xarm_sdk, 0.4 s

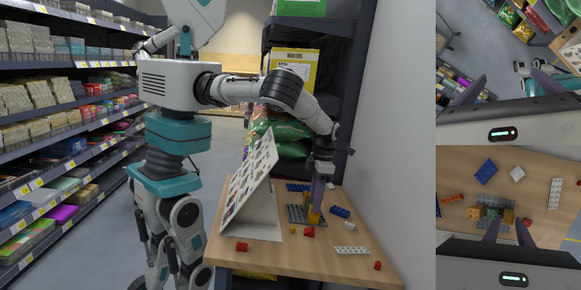R 243 -525 69, 0 0 -100, -72 -69 0, 40. L 270 279 410, 0 0 -100, 0 -100 0, 128. Base. Camera -581 -958 520, 63 72 -29, 76 -65 5
right.set_servo_cartesian([243.3, -524.8, 68.9, -179.9, 0.1, -46.3])
right.set_gripper_position(264)
left.set_servo_cartesian([270.2, 279.3, 409.7, 180.0, 0.2, 0.1])
left.set_gripper_position(850)
base.move(0.0, 0.0, 0.0)

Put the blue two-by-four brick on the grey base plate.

right.set_servo_cartesian([272.7, -531.2, 96.3, -179.9, -0.1, -55.1])
right.set_gripper_position(330)
left.set_servo_cartesian([269.7, 279.3, 409.1, 179.9, 0.2, 0.1])
base.move(-0.2, 0.0, 0.0)
